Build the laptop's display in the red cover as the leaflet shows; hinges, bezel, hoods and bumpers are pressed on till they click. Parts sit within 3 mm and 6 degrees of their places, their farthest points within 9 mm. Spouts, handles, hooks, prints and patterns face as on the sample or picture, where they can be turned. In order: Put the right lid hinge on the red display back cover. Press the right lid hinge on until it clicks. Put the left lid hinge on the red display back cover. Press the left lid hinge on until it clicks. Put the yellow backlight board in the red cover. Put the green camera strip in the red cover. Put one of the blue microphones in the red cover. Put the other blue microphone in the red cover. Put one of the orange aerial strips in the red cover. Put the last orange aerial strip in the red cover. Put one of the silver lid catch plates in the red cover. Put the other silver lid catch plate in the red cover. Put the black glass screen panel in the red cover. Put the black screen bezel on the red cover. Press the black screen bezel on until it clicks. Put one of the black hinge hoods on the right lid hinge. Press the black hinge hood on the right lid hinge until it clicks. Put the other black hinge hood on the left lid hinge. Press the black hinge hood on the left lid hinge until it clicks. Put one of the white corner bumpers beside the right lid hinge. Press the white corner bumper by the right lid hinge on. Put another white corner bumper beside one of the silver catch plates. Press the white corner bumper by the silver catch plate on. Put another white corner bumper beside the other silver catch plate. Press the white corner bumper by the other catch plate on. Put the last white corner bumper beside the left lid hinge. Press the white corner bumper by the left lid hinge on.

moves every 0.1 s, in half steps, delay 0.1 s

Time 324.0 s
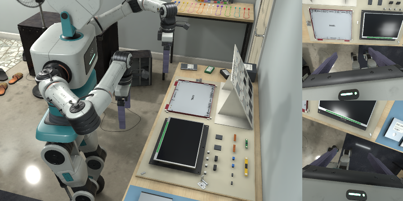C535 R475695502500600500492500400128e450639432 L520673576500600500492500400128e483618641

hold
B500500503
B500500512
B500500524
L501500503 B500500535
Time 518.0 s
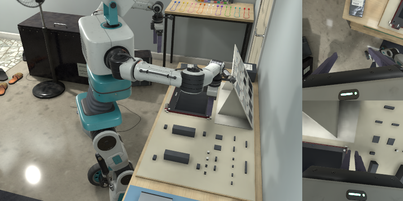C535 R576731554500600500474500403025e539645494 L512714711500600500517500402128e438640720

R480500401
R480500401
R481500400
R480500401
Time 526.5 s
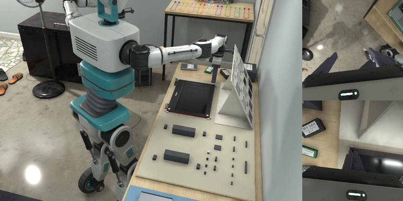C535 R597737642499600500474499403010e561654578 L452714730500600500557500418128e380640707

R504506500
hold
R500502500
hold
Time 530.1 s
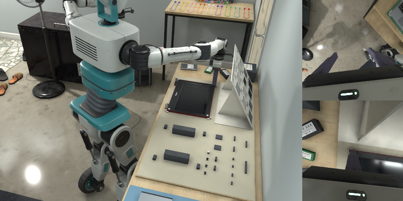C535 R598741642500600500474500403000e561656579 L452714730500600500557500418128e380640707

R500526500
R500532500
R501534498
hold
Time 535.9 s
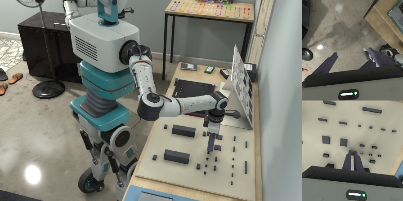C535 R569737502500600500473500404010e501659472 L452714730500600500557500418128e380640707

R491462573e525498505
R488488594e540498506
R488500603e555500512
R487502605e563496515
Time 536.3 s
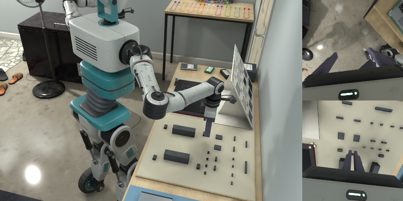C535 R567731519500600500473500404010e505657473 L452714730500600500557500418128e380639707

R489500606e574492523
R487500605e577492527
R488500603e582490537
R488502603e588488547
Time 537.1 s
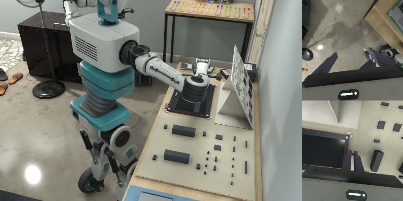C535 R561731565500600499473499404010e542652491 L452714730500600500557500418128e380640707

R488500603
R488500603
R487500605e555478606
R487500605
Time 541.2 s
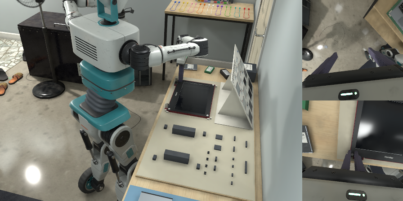C535 R549742655500600500474500403014e559653584 L452714730500600500557500418128e380639707

R500488500
R500490500
hold
hold
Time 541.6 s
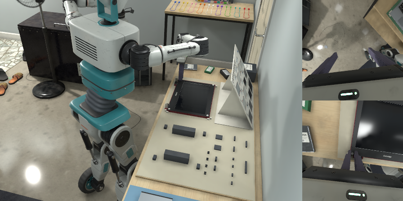C535 R549740655500600500474500403014e559651584 L452714730500600500557500418128e380639707

R500500500500500500486
hold
hold
hold
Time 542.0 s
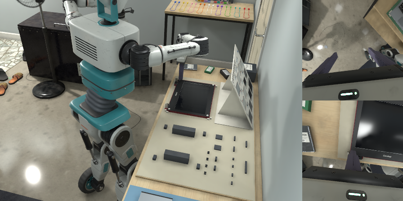C535 R549740655500600500474500403000e559651584 L452714730500600500557500418128e380639707

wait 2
R500508500
R500514500
R500518500
R500520500
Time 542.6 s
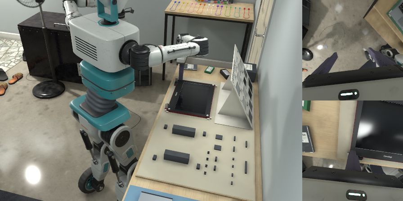C535 R549741655500600500474500403000e559652584 L452714730500600500557500418128e380639707

R500524500
R500530500
R500532500
hold
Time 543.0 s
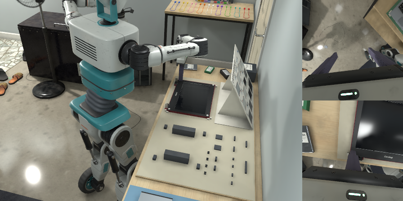C535 R549742655500600501474501403000e559653584 L452714730500600500557500418128e380639707

hold
hold
R500516500
R500498500
R500468500e504474497
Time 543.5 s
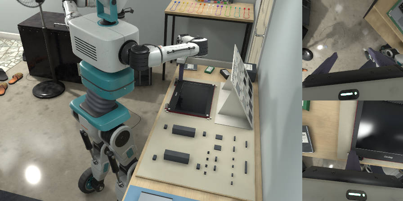C535 R549742655500600500474500403000e559653584 L452714730500600500557500418128e380640707

R500436500
R500414500
R496410500
R478418499
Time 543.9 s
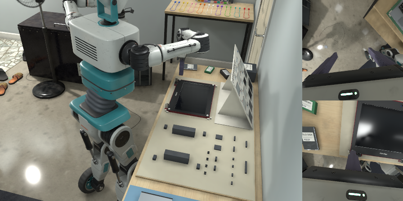C535 R549730655500600500474500403000e560645583 L452714730500600500557500418128e380640707

R458432497499500502540
R436460496499500502540
R425488495498500499540
R437502497498500499540
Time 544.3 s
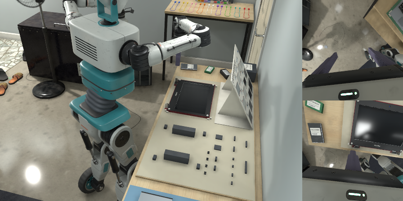C535 R540715654500600500474500403008e559638582 L452714730500600500557500418128e380640707

R460502498499500502540
R480500498501500503540
R494500499500500500540
R500500500500500500539
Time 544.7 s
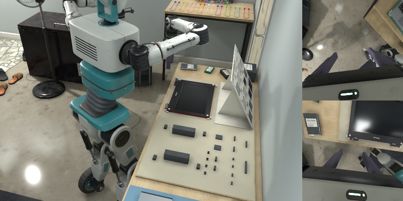C535 R530715654500600500474500403088e558637585 L452714730500600500557500418128e380640707

hold
hold
hold
hold
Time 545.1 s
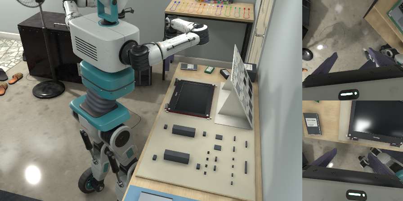C535 R530715654500600500474500403127e558637585 L452714730500600500557500418128e380640707

hold
hold
hold
hold
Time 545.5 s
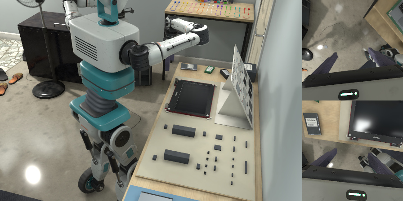C535 R530715654500600500474500403127e558637585 L452714730500600500557500418128e380640707

hold
hold
hold
hold
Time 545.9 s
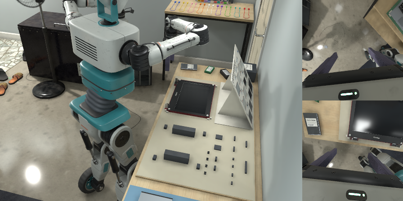C535 R530715654500600500474500403127e558637585 L452714730500600500557500418128e380640707

done
